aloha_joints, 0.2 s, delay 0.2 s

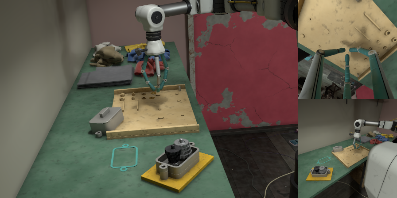R joints 91 60 -89 92 -91 89 -70, 545 -304 91, 0 0 -100, 22 -98 0, 16, tips 0 -14 200, 12 7 199, -13 7 199. Torso joints 314. Base. Camera 443 1108 608, 9 -93 -37, -99 -7 -8
[1.593, 1.048, -1.554, 1.614, -1.596, 1.548, -1.225, 0.09, 0.000, -0.014, 0.200, 0.012, 0.007, 0.199, -0.013, 0.007, 0.199, 0.314, 0.000, 0.000, 0.000]

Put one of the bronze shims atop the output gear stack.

[1.543, 1.127, -1.545, 1.394, -1.605, 1.509, -1.430, 0.09, 0.000, -0.015, 0.200, 0.012, 0.007, 0.199, -0.013, 0.007, 0.199, 0.313, 0.000, 0.000, 0.000]
